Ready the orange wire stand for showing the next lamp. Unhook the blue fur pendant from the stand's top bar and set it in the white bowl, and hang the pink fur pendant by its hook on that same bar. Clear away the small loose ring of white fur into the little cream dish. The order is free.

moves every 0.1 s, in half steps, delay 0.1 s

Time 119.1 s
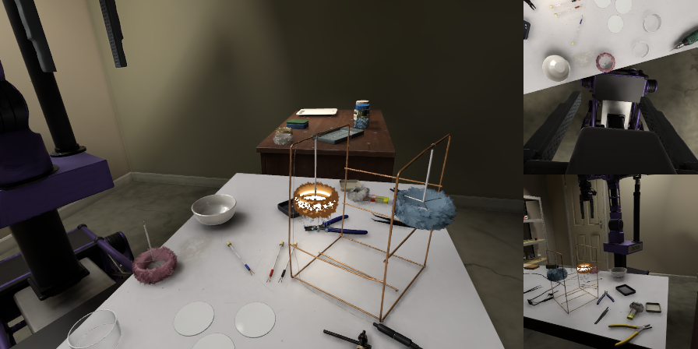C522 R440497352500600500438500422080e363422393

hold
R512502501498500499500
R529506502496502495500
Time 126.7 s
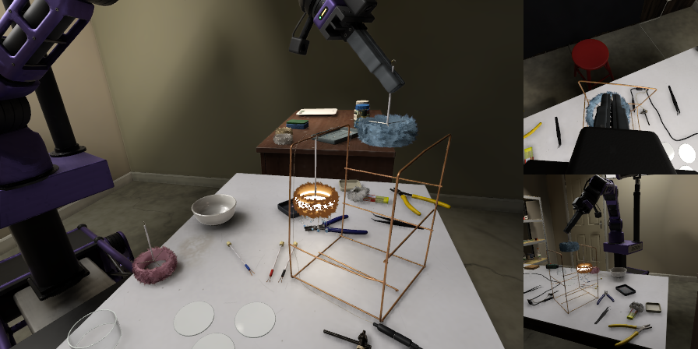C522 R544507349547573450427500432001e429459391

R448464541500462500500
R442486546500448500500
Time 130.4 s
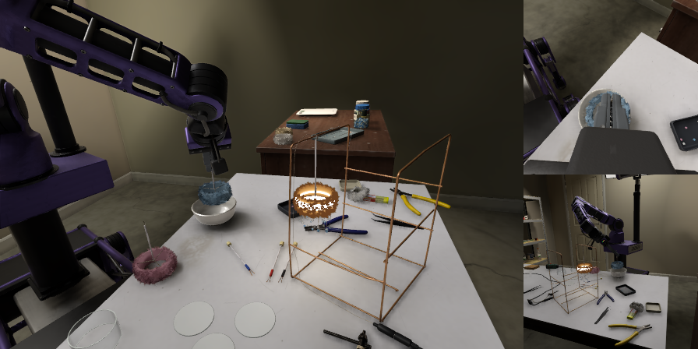C522 R466556400481573566596500528001e403472331

R496540502
R499530502
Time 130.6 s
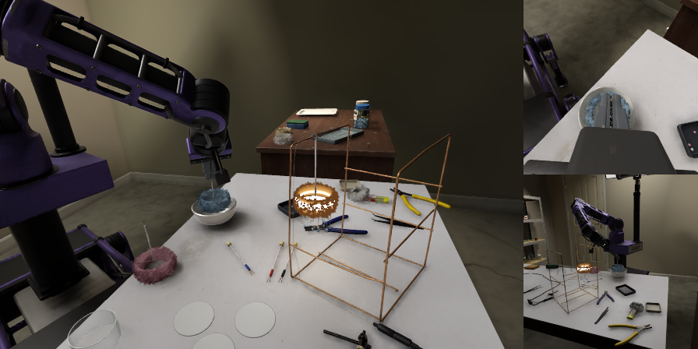C522 R465560401480573565596500529001e405475330

R502522501
R500518500
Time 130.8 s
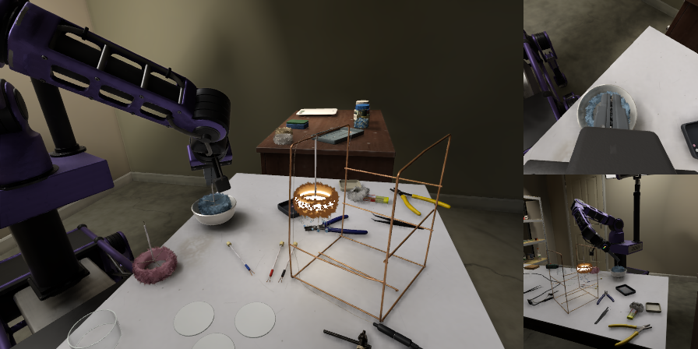C522 R465564401480573565596500529001e406477330

R500510500
R500504500
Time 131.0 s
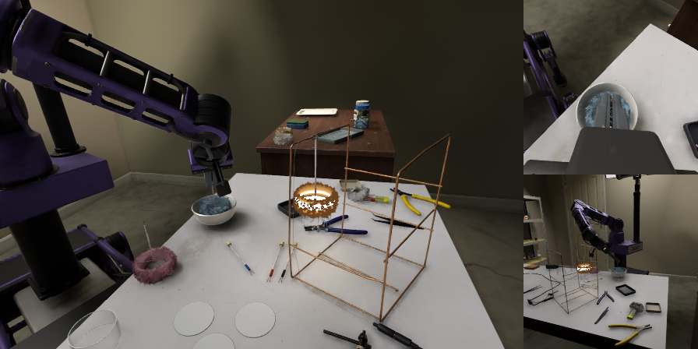C522 R465566401480573565596500529001e406478330

hold
hold
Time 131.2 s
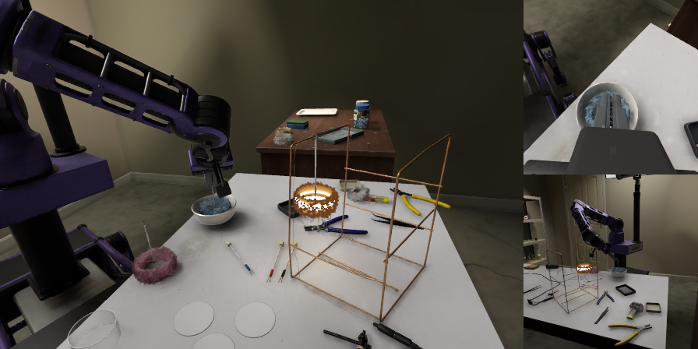C522 R465566401480573565596500529001e406478330

R500500500500500500529
hold
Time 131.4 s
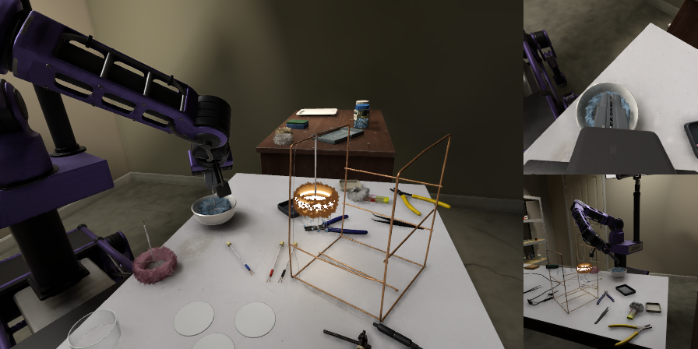C522 R465566401480573565596500529003e406478330

hold
hold
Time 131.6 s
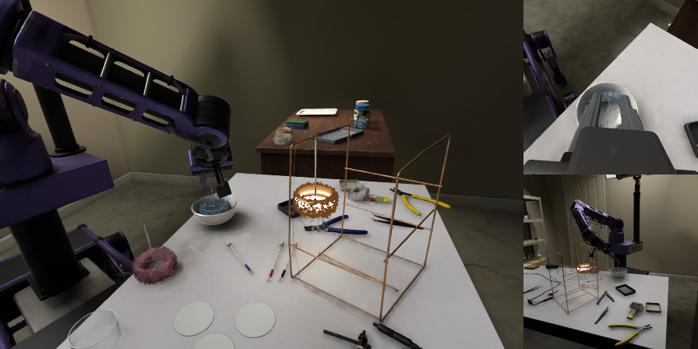C522 R465566401480573565596500529030e407478330

hold
hold
R500482500
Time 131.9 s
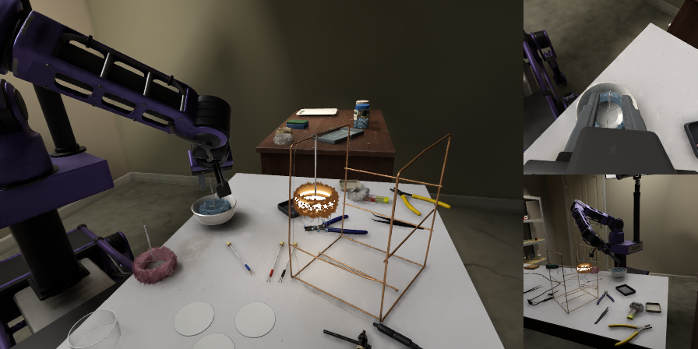C522 R465566401480573565596500529030e407478330

R500464500
R500440497
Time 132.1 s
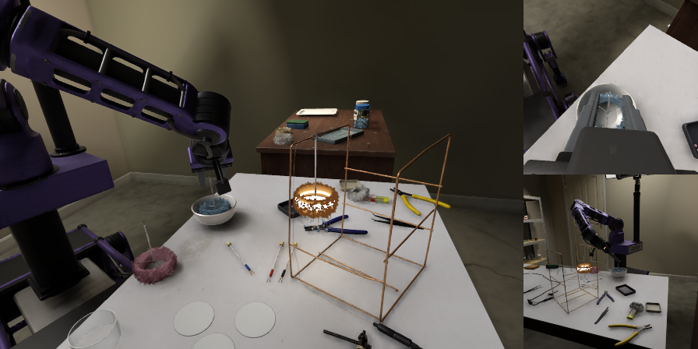C522 R465565401480573565596500529030e406477330

R497426490500498500500
R490440460500490500500
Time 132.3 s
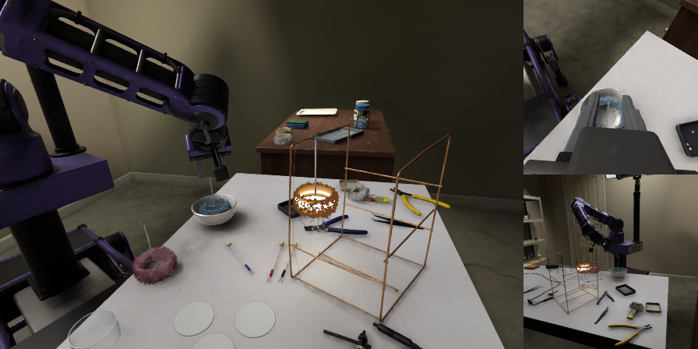C522 R465557400480573565596500529030e404474331

R486462429500480500500
R481484410502476501500
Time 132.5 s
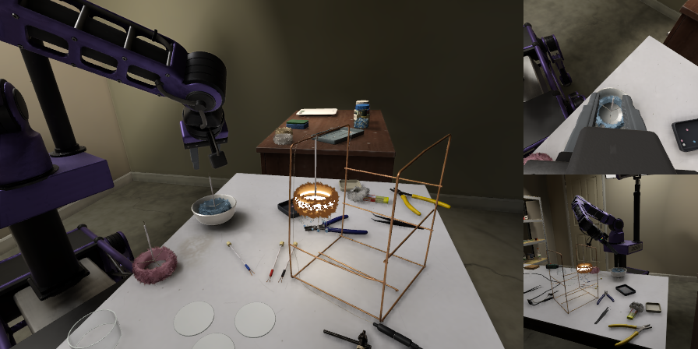C522 R464551395477573564594500534030e401470331

R477498405500474500500
R477506402500474500500
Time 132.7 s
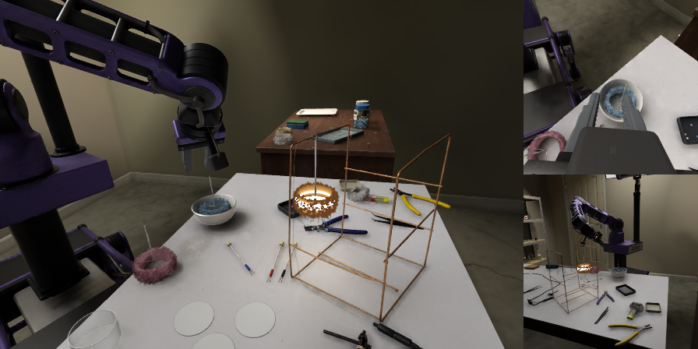C522 R461549385471573562590500543030e400471329

R479510403500474500500
R479514403500474500500
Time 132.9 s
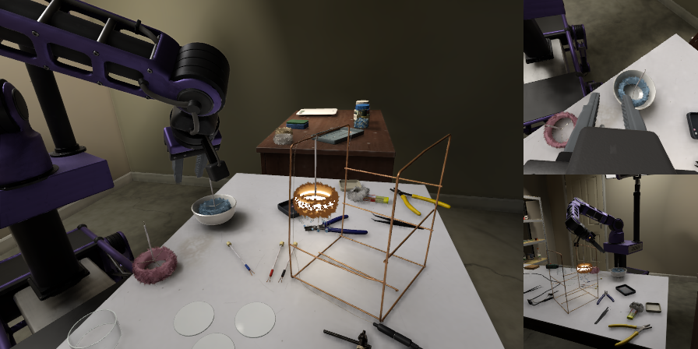C522 R459550374465573559586500551030e399473327

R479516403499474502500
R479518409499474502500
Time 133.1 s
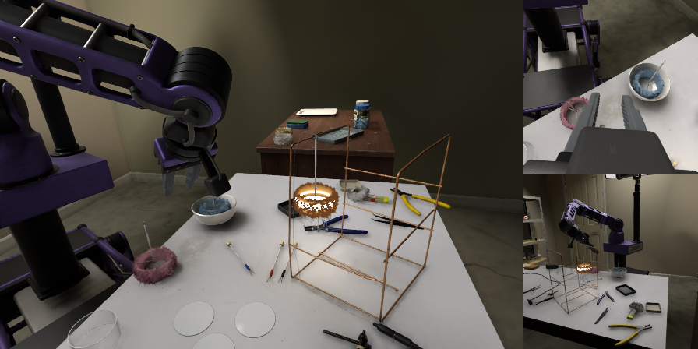C522 R457551363460573555580499559030e399476326

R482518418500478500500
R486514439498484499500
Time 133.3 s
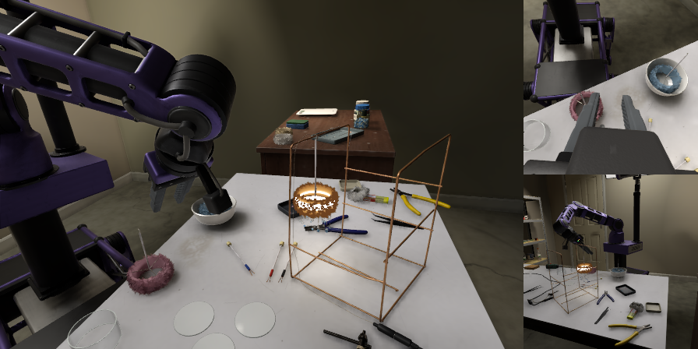C522 R454553353454573551575500567030e400479325

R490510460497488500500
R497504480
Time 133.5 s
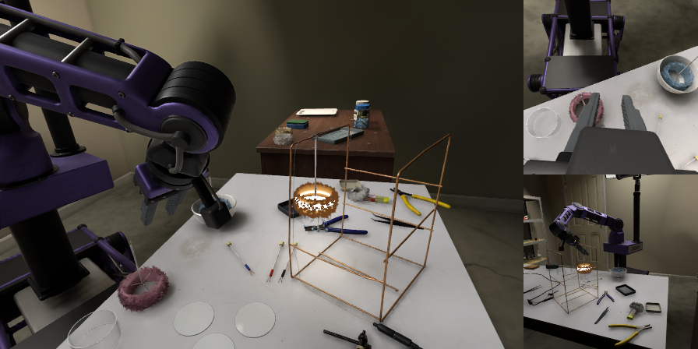C522 R453554347452573549571500570030e400481324

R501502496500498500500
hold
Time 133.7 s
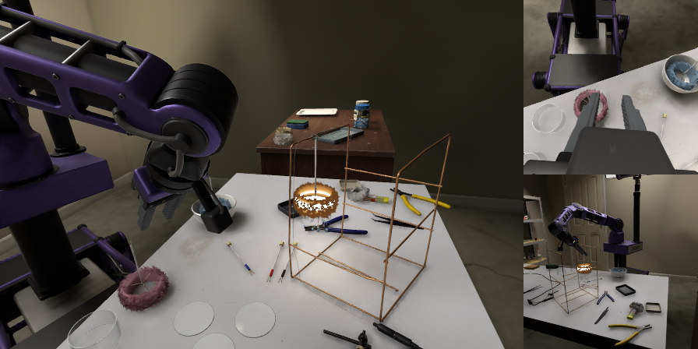C522 R453555345451573548570500572030e401482324

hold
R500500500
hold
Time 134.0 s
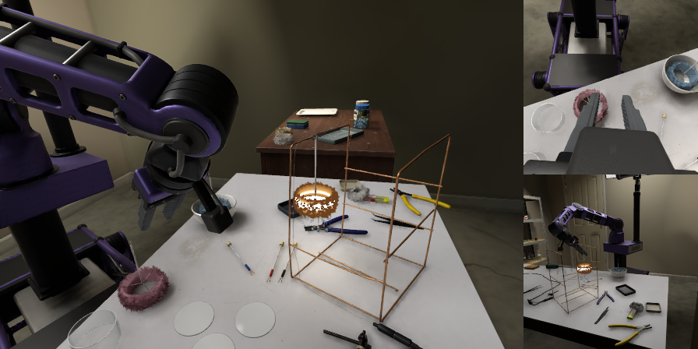C522 R453555346451573547570500572030e401482324

R498500499
R489502489
R480504477
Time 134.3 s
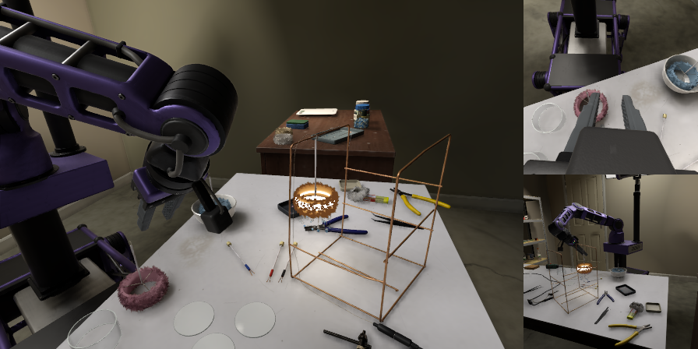C522 R453555345451573547570500572030e401482324

R470508470500498500500
R465516470500498500497
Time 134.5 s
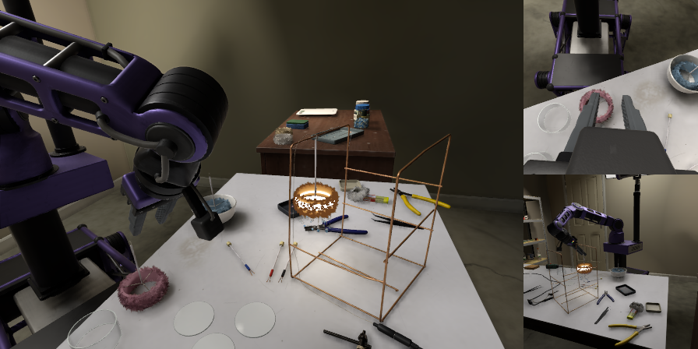C522 R450555342451573547570500572030e399482323

R471528485
R480538503500500500494e485516486
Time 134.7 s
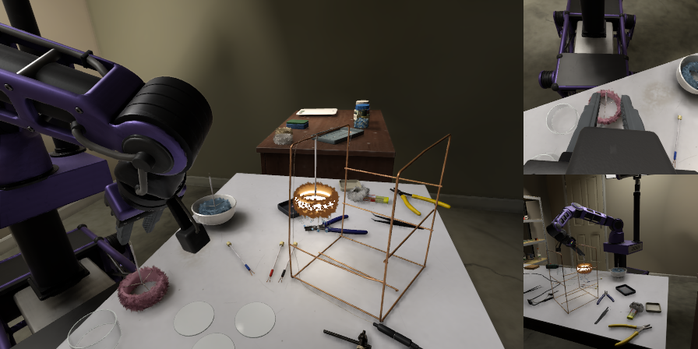C522 R446558339451573547569500572027e396482321

R485542513
R487542513500500500495
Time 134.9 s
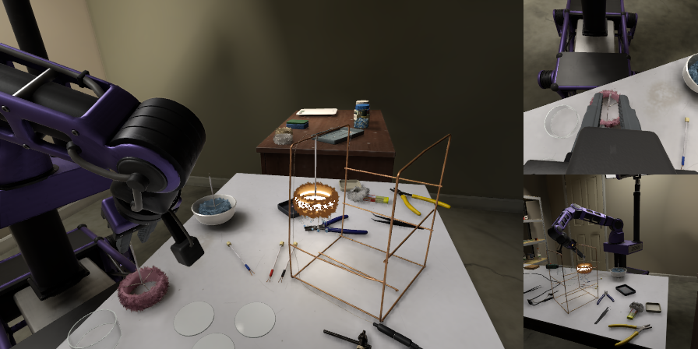C522 R444562340451573547569500572021e395484320

R489538511
R490530510
